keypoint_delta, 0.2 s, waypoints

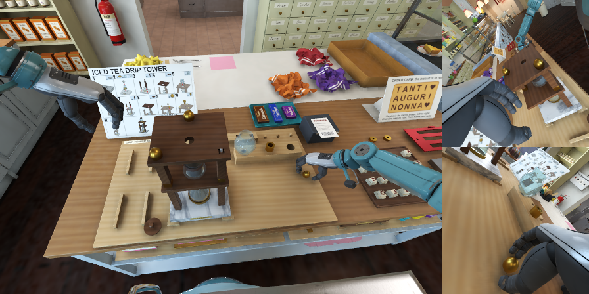R 335 653 397, -3 100 2, -78 -4 63, 43, tips 15 18 124, 24 76 125, 7 76 126. L -271 316 322, 0 100 0, -94 0 -35, 36, tips 16 -21 124, 24 -72 125, 6 -72 125. Base. Camera 1439, 0 78 63, 100 0 0

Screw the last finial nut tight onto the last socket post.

R500500500487500510513501490t500510500i500490500m500489500 L500500500504500501496500498t501501500m500500500
